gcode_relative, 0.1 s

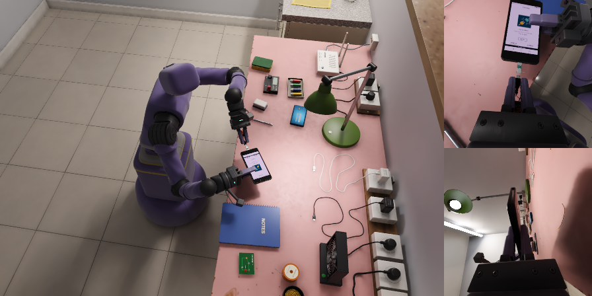R 460 -253 72, 84 54 0, 0 -1 -100, 8. L 416 -126 82, 35 -63 -70, -87 -49 0, 9. Camera 451 -908 1143, -9 57 -82, 99 16 0

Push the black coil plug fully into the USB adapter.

T1 G91 G1 X0.0 Y0.0 Z0.0 A0.0 B0.0 C0.0 S0.0
T2 G91 G1 X0.4 Y-1.1 Z0.0 A0.0 B0.0 C0.0 S0.4
